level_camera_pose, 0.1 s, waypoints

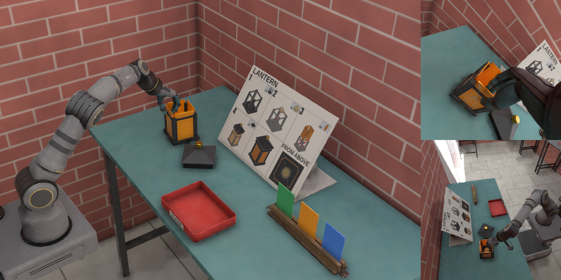R -152 981 1592, 0 100 0, 91 0 41, 16, tips 13 25 104, 18 55 105, 4 52 105. Base. Camera 1101, 0 57 82, 100 0 0
R462745648500600500591500541016t500500500i500500500m500500500 B500500500

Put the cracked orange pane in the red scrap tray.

R462745648500600500591500541002t500508500i500494500m500492499 B500501500
